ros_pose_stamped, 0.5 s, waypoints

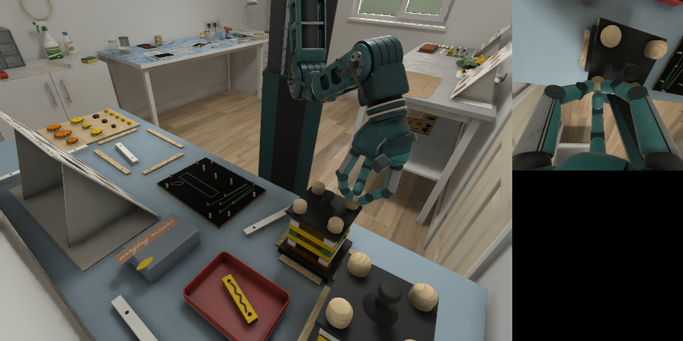R 467 189 168, 4 -11 -99, -67 -74 6, 11, tips 0 -15 152, 12 7 152, -11 7 152. Base. Camera 900 75 501, -80 -17 -58, -23 97 3
pose: {position: {x: 0.4670, y: 0.1893, z: 0.1678}, orientation: {x: 0.932, y: -0.358, z: 0.037, w: 0.047}}
gripper: {position: 0.0115}
thumb: {thumb_x: 0.0000, thumb_y: -0.0151, thumb_z: 0.1520}
index: {index_x: 0.0121, index_y: 0.0070, index_z: 0.1520}
middle: {middle_x: -0.0113, middle_y: 0.0065, middle_z: 0.1515}
base: {forward: 0.0000, left: 0.0000, turn_left: 0.000}

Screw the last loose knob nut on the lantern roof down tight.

pose: {position: {x: 0.4678, y: 0.1888, z: 0.1679}, orientation: {x: 0.985, y: 0.163, z: 0.012, w: 0.061}}
gripper: {position: 0.0153}
thumb: {thumb_x: 0.0000, thumb_y: -0.0158, thumb_z: 0.1527}
index: {index_x: 0.0135, index_y: 0.0082, index_z: 0.1526}
middle: {middle_x: -0.0145, middle_y: 0.0084, middle_z: 0.1531}
base: {forward: 0.0002, left: 0.0000, turn_left: 0.000}
